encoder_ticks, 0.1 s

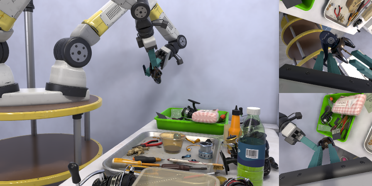R joints -50 46 35 89 12 38 -7, 138 500 320, -45 47 -76, 81 -13 -57, 21. L joints 105 32 7 91 7 102 -43, 59 518 271, 27 -77 -58, 73 -23 65, 13. Camera 1144 -26 314, -90 41 -12, 41 91 1
1484,2568,2452,3064,2186,2485,1968,21,3242,2410,2133,3088,2128,3207,1559,13

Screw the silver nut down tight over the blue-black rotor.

1523,2593,2520,3062,2102,2483,1755,21,3242,2410,2133,3088,2128,3208,1558,0
